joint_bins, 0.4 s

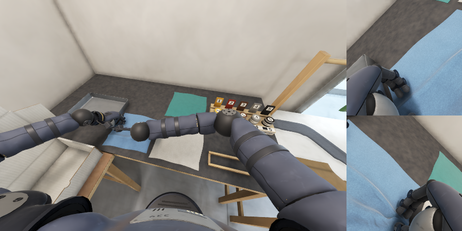R joints 71 -8 -101 88 -145 90 -76, 451 158 875, 1 0 -100, 100 -4 1, 12, tips 15 34 124, 23 61 126, 6 62 125, -10 40 63, -21 39 57. L joints 39 77 -62 110 58 -37 24, 489 357 874, 1 -1 -100, -96 29 -1, 35, tips 16 -24 124, 23 -75 125, 6 -73 125, -10 -40 64, -21 -39 57. Torso joints 728. Base. Head 5 50. Camera 126 6 1436, 64 6 -76, 9 -100 0

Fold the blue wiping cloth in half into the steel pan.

128 128 128 128 128 128 128 31 128 128 128 128 128 128 128 127 128 128 128 129 128 128 129 128 128 128 128 128 128 128 45 128 121 126 128 133 127 128 133 127 128 128 126 128 128 127 128 128 128 128 128 128
